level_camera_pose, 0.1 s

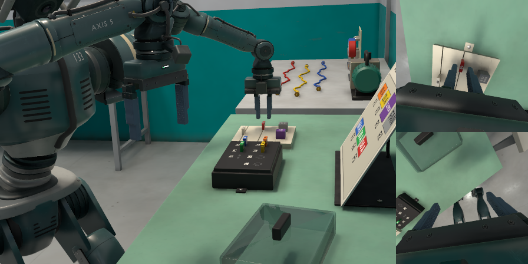R -82 242 929, 0 100 0, -65 0 -76, 110. L 186 421 1671, 0 100 0, 97 0 -25, 24. Base. Camera 486, -2 27 96, 100 6 0
R479561482500600500435500424110 L547605668500600500597500475024 B500500500

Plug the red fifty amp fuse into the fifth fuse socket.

L547608668
